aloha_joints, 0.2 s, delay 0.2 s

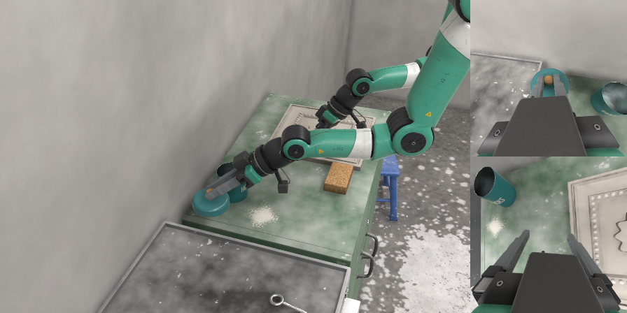R joints -28 -3 89 0 -53 40, 339 -22 73, 48 25 -84, -12 -93 -35, 80. L joints 16 8 82 2 -37 -1, 482 336 151, 77 21 -61, 27 -96 1, 20. Torso joints 534. Camera 68 1197 922, 31 -76 -58, -93 -36 -3
[0.285, 0.133, 1.431, 0.027, -0.647, -0.026, 0.25, -0.481, -0.052, 1.555, 0.003, -0.926, 0.699, 1.00, 0.534]

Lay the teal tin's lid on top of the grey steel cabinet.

[0.479, 0.243, 1.249, -0.002, -0.575, -0.002, 0.00, -0.482, -0.051, 1.555, 0.001, -0.926, 0.701, 1.00, 0.534]
